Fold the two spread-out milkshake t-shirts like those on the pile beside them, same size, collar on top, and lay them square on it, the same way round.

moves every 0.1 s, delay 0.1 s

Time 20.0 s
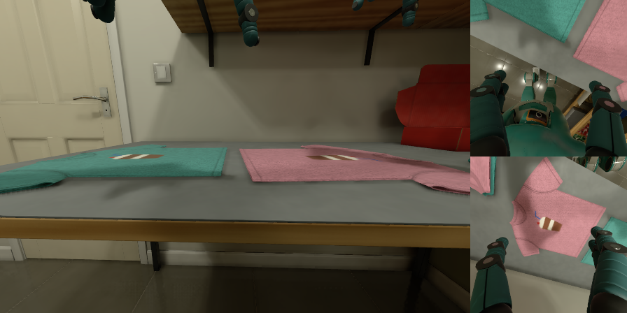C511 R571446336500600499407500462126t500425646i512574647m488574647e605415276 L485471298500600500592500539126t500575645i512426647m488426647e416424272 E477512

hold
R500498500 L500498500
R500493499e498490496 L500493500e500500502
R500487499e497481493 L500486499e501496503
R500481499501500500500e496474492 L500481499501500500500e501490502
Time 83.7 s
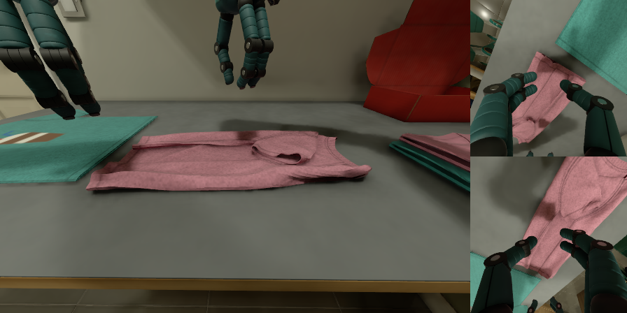C531 R498506328500600500561500421036t500473645i512526646m488526647e569452302 L450509301500600505445496583036t500527645i512474646m488474647e379453276 E500531

R473502503500484501500 L500505497500487499500
R471502501501484501500 L500504498500488499500
R468503501501484500500 L500504498501488499500
R465505501500485500500 L500505497501488499500
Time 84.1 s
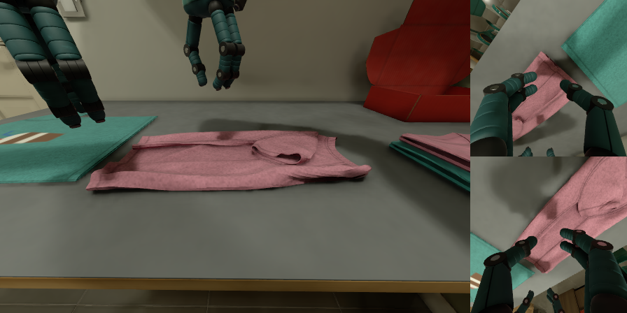C531 R485507329500600500578500437036t500473645i512526646m488526647e558453303 L450511300500600506430496571036t500527645i512474646m488474647e378454276 E500531

R463506500500485500500 L499505497500489499500
R462507500501484500500 L500505498500489499500
R462508500501484500500 L500505499501488499500
R463509501500485500500 L500506499501488499500
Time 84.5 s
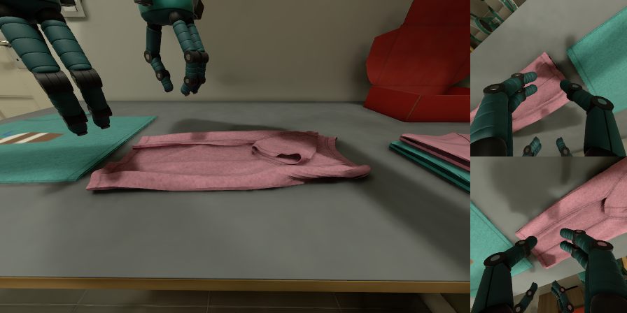C531 R469509329500600500590500457036t500473645i512526646m488526647e541454302 L450513299500600507418496558036t500527645i512474646m488474647e378455276 E500531

R465510501500484501500 L500507499501488499500
R468512500501484501500 L500507499501489499500e501501500
R472513500501484500500 L500508499501489499500e501502500
R477514501500485500500 L500509499500488499500e500503500
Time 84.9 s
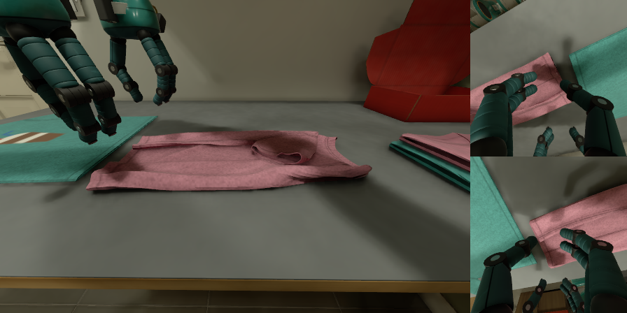C531 R455514329500600500598500480036t500473645i512526646m488526647e524456296 L450516299500600508410497542036t500527645i512474646m488474647e378456275 E500531

R483515501500485500500 L500511499500488499500
R489516501501486501500 L500512500501490499500
R494517500501490501500 L501515500501493500500
R498519500500495500500 L501517500500496500500
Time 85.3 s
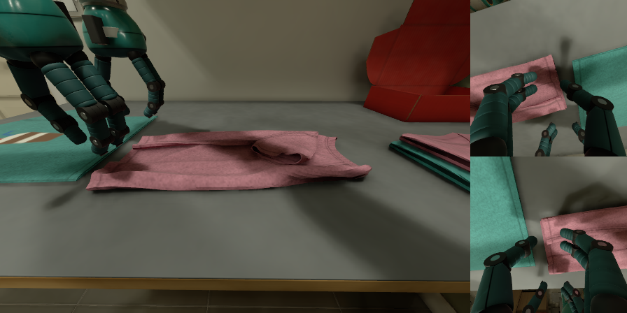C531 R448521330500600500600500501036t500473645i512526646m488526647e513460290 L450521298500600509404498527036t500527645i512474646m488474647e378458275 E500531

R500521501 L500520500
R500522500 L499521500
R500518500 L500518500
R500513500 L500513500
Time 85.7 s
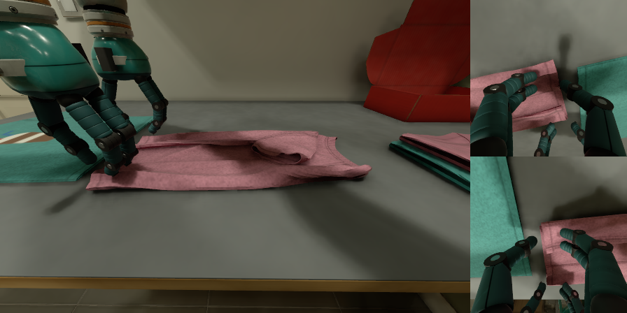C531 R448529330500600500600500504036t500473645i512526646m488526647e511464289 L450529298500600509403498525036t500527645i512474646m488474647e378463276 E500531

R500507500 L500507500
hold
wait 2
L500501500
R500502500 L500502500
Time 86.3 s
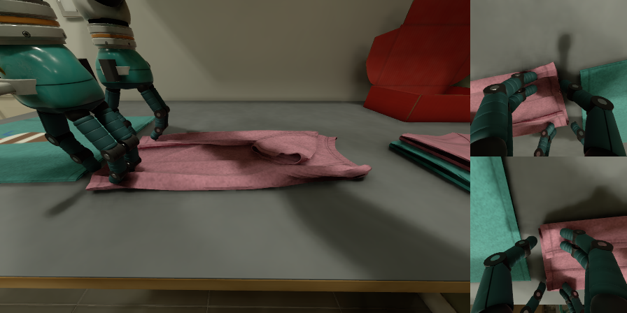C531 R448532330500600500600500504036t500473645i512526646m488526647e510466289 L450532298500600509403498525036t500527645i512474646m488474647e378465276 E500531

R500503500 L500502500
R500503500 L500502500
R500503500 L500503500
R500504500 L500503501
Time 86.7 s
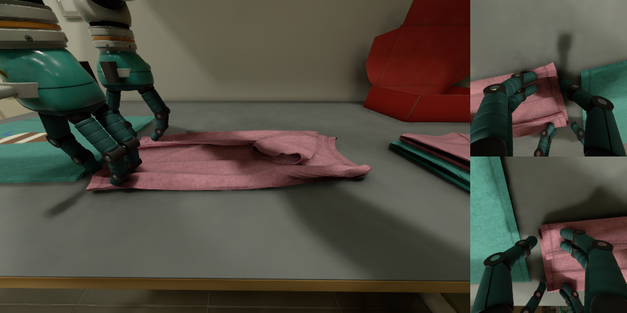C531 R448533330500600500600500504036t500473645i512526646m488526647e510467289 L450533298500600509403498525036t500527645i512474646m488474647e378466276 E500531

R500503500 L500503501
R500503500
R500503500 L500502500
R500503501 L500503500
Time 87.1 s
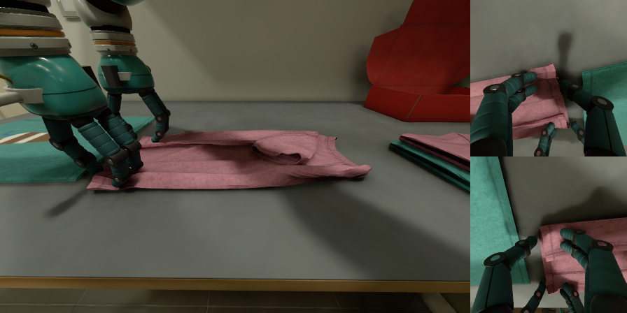C531 R448534330500600500600500504036t500473645i512526646m488526647e510468288 L450534298500600509403498525036t500527645i512474646m488474646e378466276 E500531

R500504501 L500503500
R500504500 Li500500501
hold
Ri500501501 L499503501
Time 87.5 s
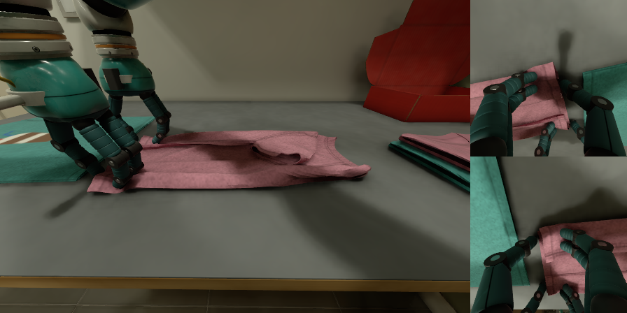C531 R448535330500600500600500503035t500473645i512525646m488526646e509468288 L450535298500600509403498525035t500527645i512474646m488475646e378467276 E500531

hold
Li500499501m500499501
Ri500502501m500501501
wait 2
Rt500505500i500496500m500496500 L500503500t500496500i500504500m500505500
R500503501
R501503501t500505500i500496500m500495500 L501502500t500496500i500504500m500505500
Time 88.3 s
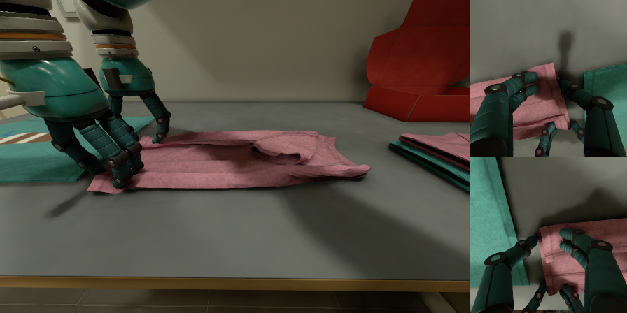C531 R448535330500600500600500504034t500474645i512525646m488525646e509468288 L450535298501600509403498525034t500526645i512475646m488475647e378467276 E500531

R501503500t500505500i500496500 Lt500496500i500504500m500505500
R501503500t500505500i500496500m500496500 L500503500t500496500i500504500m500505500
R501503501t500505500m500496500 L501503500t500496500m500505500
R501503501t500505500i500496500m500496500 Lt500496500i500504500m500505500
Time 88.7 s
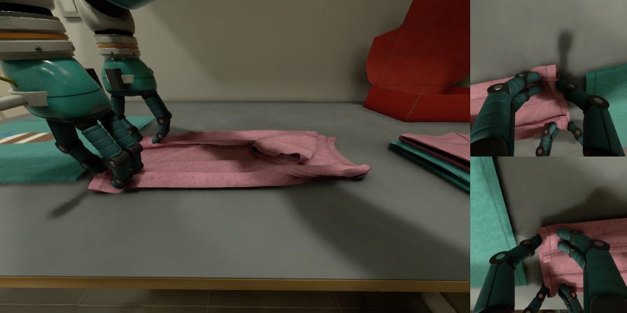C531 R449535330500600500600500503023t500481645i512521646m488521646e511468289 L451535298501600509403498525023t500520645i512479646m488480647e378467277 E500531

R501503500t500505500m500496500 L500503500t500496501i500504501m500505500
R501503500t500505500i500497500m500496500 L501503500t500496501m500505500
R501503501t500505500i500496501m500496501 Lt500495500i500504500m500505500
R501503501t500505500 L500503500t500494500i500504500m500505500
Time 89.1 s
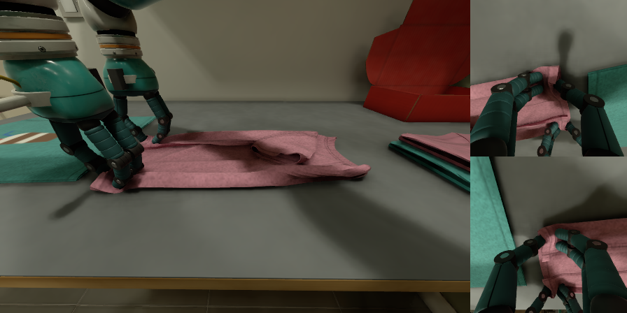C531 R450535330500600500600500503014t500486646i512518646m488518646e512468290 L452535298501600509403498525015t500516646i512483646m488484647e379468277 E500531

Rt500505500i500496501m500501501 L500503500t500494500i500504501m500506500
R501503501t500505500i500495500m500502500 Lt500494500
Rt500505500i500495500 L499503501t500494499i500505500m500506499
Rt500506500i500494500 Lt500494500i500506500m500506500
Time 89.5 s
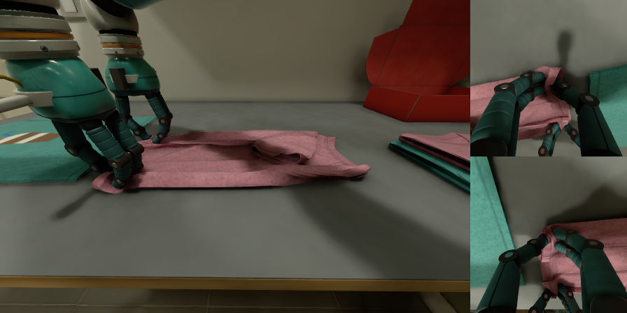C531 R451535330500600500600500503007t500491646i512514647m488517646e513468291 L453534298501600509403498525006t500510646i512486647m488488647e380468278 E500531

R499504500t500506500 L498503501t500494499i500501499m500506499
Rt500502499i500499499m500500501 Lt500493499m500506499
R499503500t500512494i500490497m500491498 Lt500493497i500505499m500506498
Rt500521487i500482492m500483494 Lt500484491i500513495m500514494
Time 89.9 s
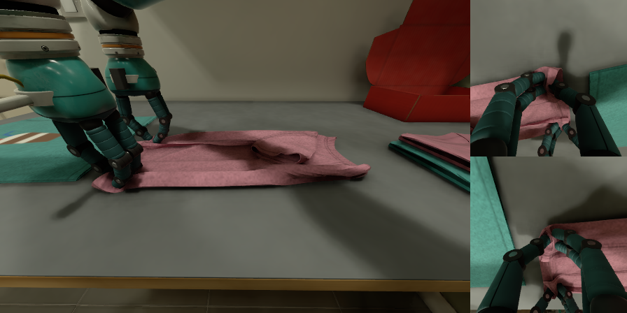C531 R450535330500600500600500503004t500495646i512513647m488517646e514468291 L453534298500600509403498525002t500507647i512486646m488490648e380468278 E500531

Rt500527483i500477490m500478491 Lt500475484i500521491m500521489
R499503500 Lt500473483i500522490m500524488
hold
R499503500 Lt500475484m500523489
L499502500
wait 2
R500499500 L499498500
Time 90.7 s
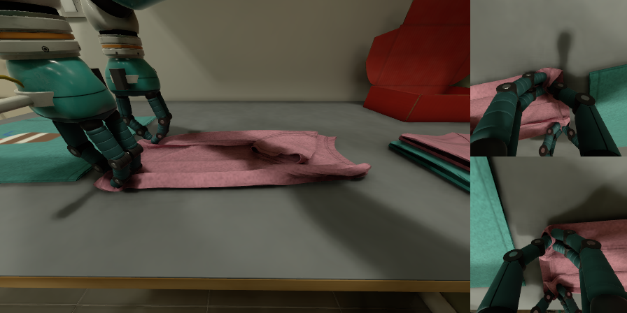C531 R450535330500600500600500503000t500497645i512512646m488513646e514468291 L453535298500600509403498525000t500504645i512489646m488491647e380468278 E500531

R501495500500499501500 L500494500500500501500
R503488501 L502488501
R504482501500500501500t500524484 L504483500499500502500
R505480501500500501500 L506481500
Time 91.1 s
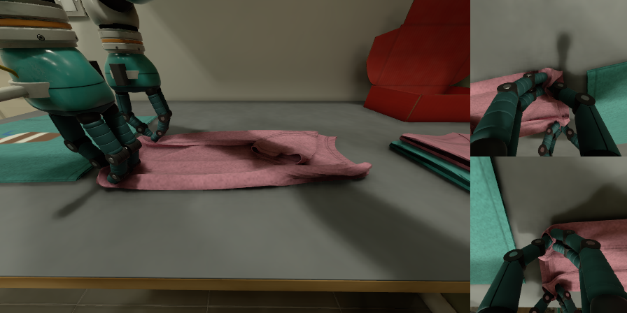C531 R451533330499600500600501504000t500498645i512511646m488513646e516467292 L453532298499600509403497525000t500504645i512490646m488491647e381467279 E500531

R507482501500500502500 L507481500500500502500
R509483501500500502500 L507482500
R510483501500500502500 L509483500500500502500
R510483501499500502500 L511483501501501502500
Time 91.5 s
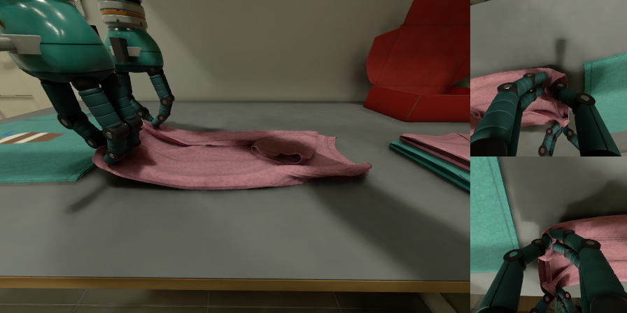C531 R454524330497600501600503504000t500498645i512511646m488513645e522462296 L456524298497600509403495525000t500504645i512491646m488491647e384463282 E500531

R511483501499500502500 L512484500501501502500
R513484501 L513485500500500502500
R514485500500500501500 L514486501500500502500
R512489500500500502500 L512489500
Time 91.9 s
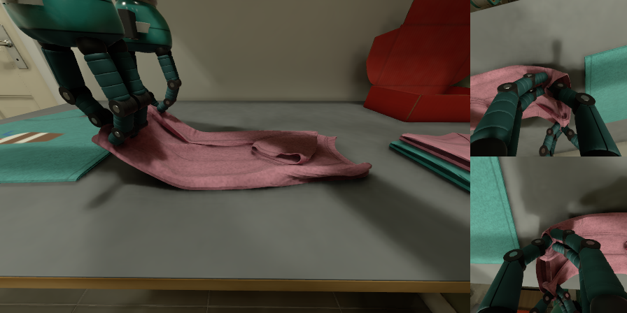C531 R459517331494600500600506504000t500498645i512511646m488513645e530459299 L461517298494599510404492526000t500504645i512491646m488491647e390461287 E500531

R509493501 L508492500501500501500
R504497500 L504496500
hold
R500500500
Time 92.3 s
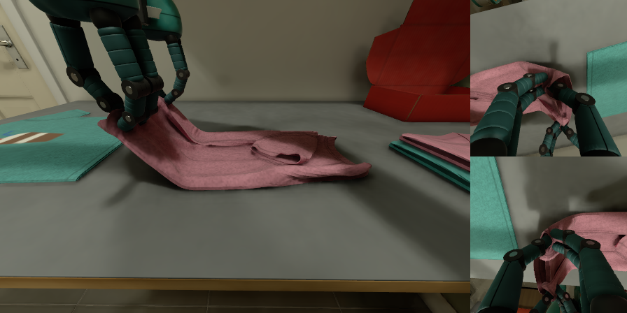C531 R463514331493600500600507504000t500498645i512511646m488513645e535457301 L465513298492599511404490526000t500504645i512491646m488491647e395459290 E500531

hold
hold
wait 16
R502497500 L502497500500501500500
R504494500 L504495500
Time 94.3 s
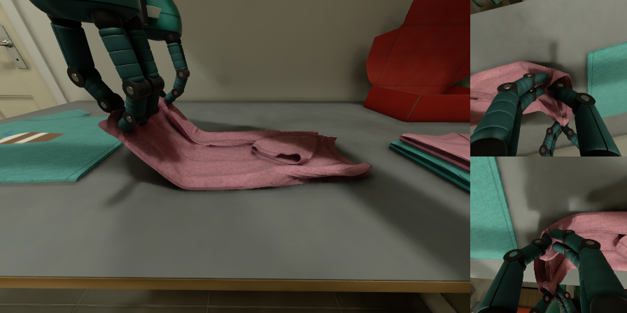C531 R463514331493600500600507504000t500498645i512511646m488513645e536457301 L465513298492599510404490526000t500504645i512491646m488491647e395459290 E500531

R507491501500500501500 L507492500500501501500
R509490501 L509490501
R512487500500500501500 L511487501500501502500e515488508
R514485501500500502500 L513486500501502502500e516482508
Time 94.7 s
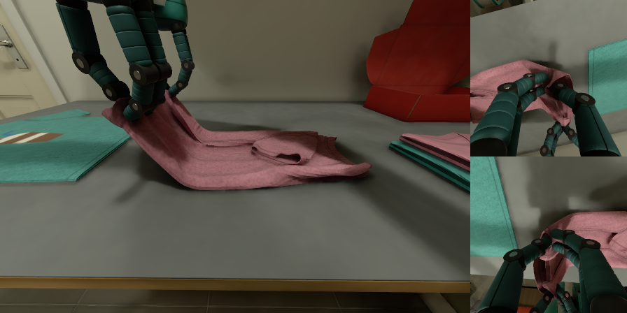C531 R466510331492600500600508504000t500498645i512511646m488513645e539455301 L468509298492599511404489527000t500504645i512491646m488491647e398458292 E500531

R516484501500500502500 L516485500501503502500e518476507
R519484500500500502500 L519484500e521478507
R521485500 L521485501501502502500e525480508
R523488501499500502500 L522488501501503502500e527480507
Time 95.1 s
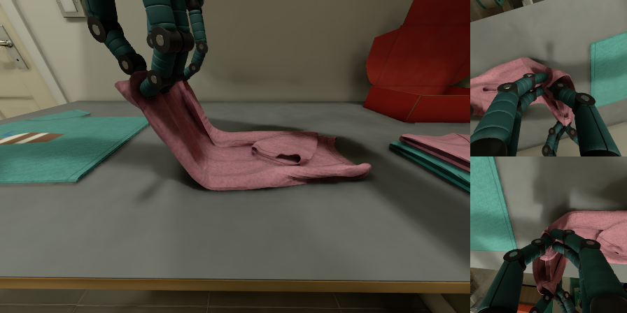C531 R473503331489599501599511504000t500498645i512511646m488513645e548452302 L475502298489599512406486530000t500504645i512491646m488491647e406449296 E500531

R523489502500500502500 L523490501501503502500e527478505
R525492501500500502500 L524493501500502502500e529479504
R525496501500500502500 L525496501500502503500e532486505
R527499501500500502500 L526498501500502503500e531494506
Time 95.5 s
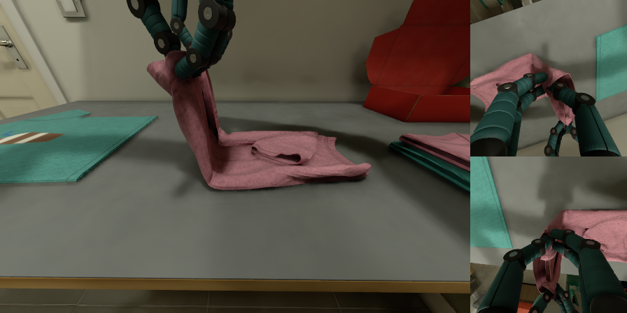C531 R484499332486599500599514504000t500498645i512511646m488513645e559451303 L485499299486598513407482533000t500504645i512491646m488491647e418440298 E500531

R528498502500500503500 L528498501500502502500e532496505
R529500501499500503500 L528500500500502502500e532491502
R528499501 L529499501500501503500e536486499
R528499501500500502500 L529500501500501503500e534491499
